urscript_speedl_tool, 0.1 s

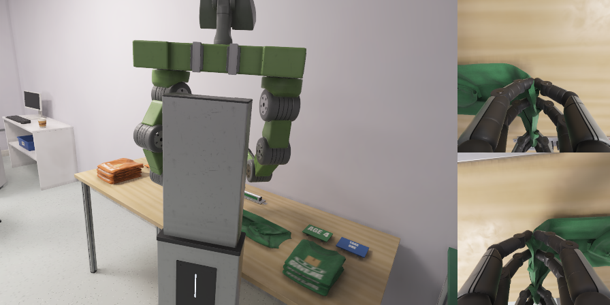R 73 633 1356, -2 100 -6, 75 -3 -67, 0, tips 19 -9 147, 18 7 147, -18 8 147, -18 -10 148. L -17 632 1256, 6 100 3, -74 2 67, 0, tips 19 5 146, 18 -5 147, -18 -10 146, -18 7 146. Base. Camera 733, 2 29 96, 100 -6 0

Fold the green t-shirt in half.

speedl(in_tool([-0.005, 0.051, -0.044, 0.08, -0.01, 0.00]), a=5) # right
rq_move(255) # right
set_thumb([0.000, 0.000, 0.000]) # right
set_index([0.000, 0.000, 0.000]) # right
set_middle([0.000, 0.000, 0.000]) # right
set_ring([0.000, 0.000, 0.000]) # right
speedl(in_tool([-0.006, -0.050, -0.045, -0.05, -0.01, -0.03]), a=5) # left
rq_move(255) # left
set_thumb([0.000, 0.000, 0.000]) # left
set_index([0.000, 0.000, 0.000]) # left
set_middle([0.000, 0.000, 0.000]) # left
set_ring([0.000, 0.000, 0.000]) # left
set_base([0.000, 0.000, 0.00])
